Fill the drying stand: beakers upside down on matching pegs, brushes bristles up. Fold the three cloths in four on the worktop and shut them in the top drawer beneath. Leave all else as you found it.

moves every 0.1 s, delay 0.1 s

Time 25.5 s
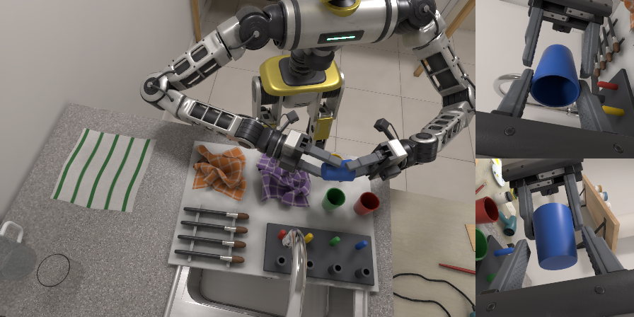C562 R561659327589500454500400500063e452667391 L564658326405500470500600500051e670674389

hold
hold
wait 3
R500501499
hold
R500500500
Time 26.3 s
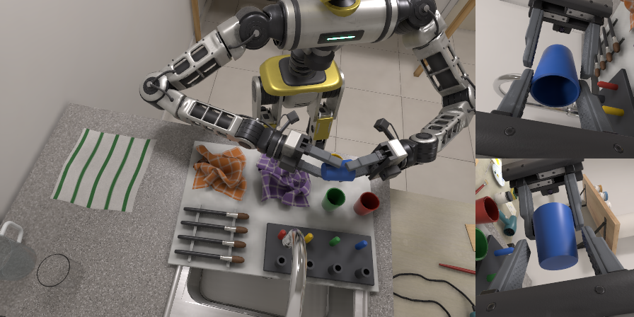C562 R561659327589500454500400500063e452666391 L564659326405500470500600500051e670674389

hold
R500500500500500500497
R500500500
R500500500500500500497
hold
R500500500500500500497
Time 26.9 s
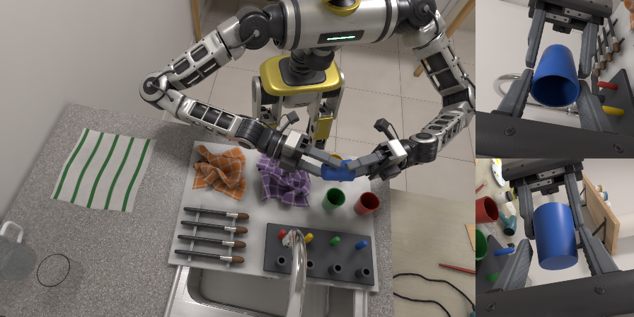C562 R561659327589500454500400500057e452666391 L564659326405500470500600500051e670674389

hold
R500500500500500500497
hold
R500500500500500500497
hold
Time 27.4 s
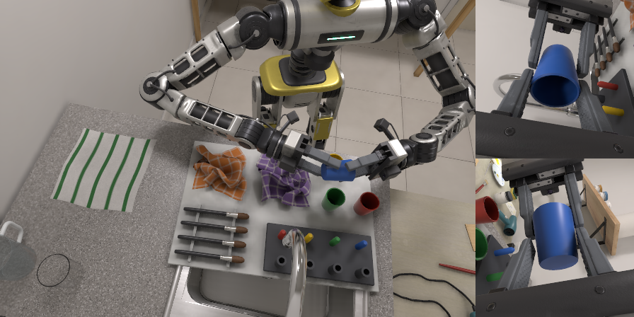C562 R561659327589500454500400500048e452666391 L564659326405500470500600500051e670674389

R500500500500500500497
hold
R500501500500500500497
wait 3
L500499500500500500522
hold
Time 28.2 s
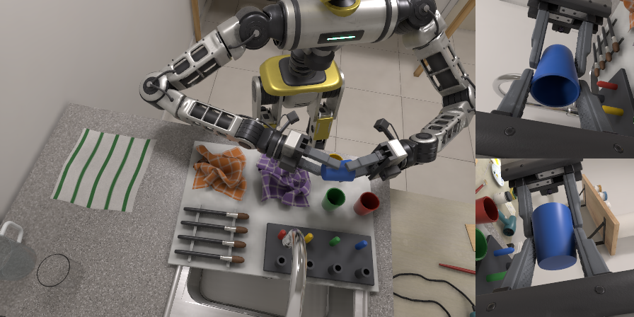C562 R561659327589499454500400500045e452666391 L564659326405500470500600500051e670674389

hold
R500499500
hold
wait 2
L504500500
L508500500
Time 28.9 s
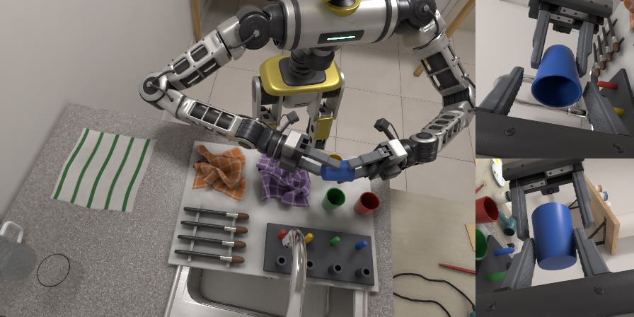C562 R561659327589500454500400500045e452666391 L565658326405500470500600500073e670674390

L515500500
L522501500
L527501500
L528500500500501499500
L525501500499501496500
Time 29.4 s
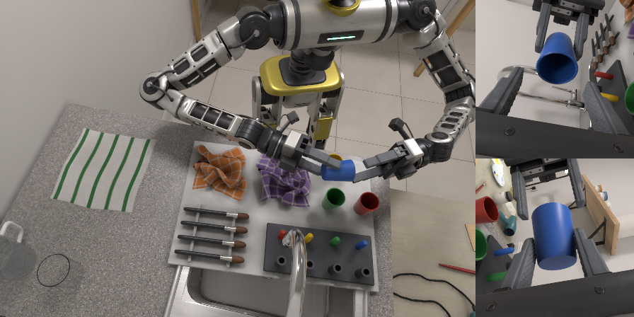C562 R561659327589500454500400500045e452666391 L577659327405501470501600500073e675675396

L520502501498501493500
R501501499500500501500 L514502502498502489500e514479500
R502501498500499503500 L510503503498502486500
R503503495499499506500 L509505503498502484500
R505504493498499509500 L508505504498502484500
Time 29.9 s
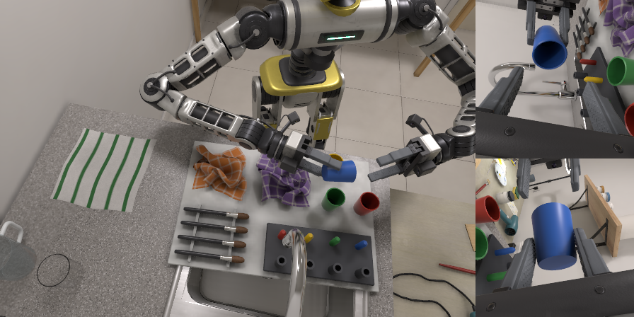C562 R562660326589504455505400501045e452666390 L585660328406521473522597497073e682665397

R507505491498498512500 L508504503498502484500
R507506489498497514500 L508505503498502483500
R508507488498497515500 L508504503498502483500
R508507488497498515500 L508504503498502484500
R508506489497498514500 L509504504497502484500
